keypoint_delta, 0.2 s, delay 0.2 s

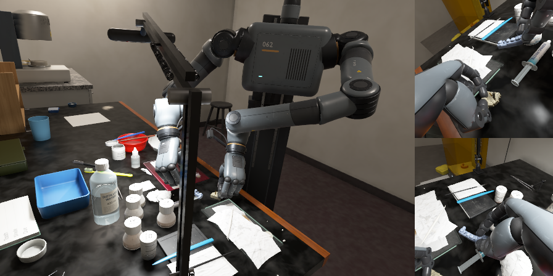R -35 379 588, 48 88 -3, -32 14 -94, 0, tips 17 37 123, 24 56 124, 6 44 67, -13 42 59. L 72 446 644, -26 97 -1, -17 -4 98, 0, tips 17 -35 107, 24 -53 109, 6 -44 69, -13 -41 61. Camera 454, 3 37 93, 100 -7 0

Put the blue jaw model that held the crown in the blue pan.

R500500500t501504499i500496499m500500499r500500499 L500501500499500504501500495t500505500i501495500m500500500r500500501
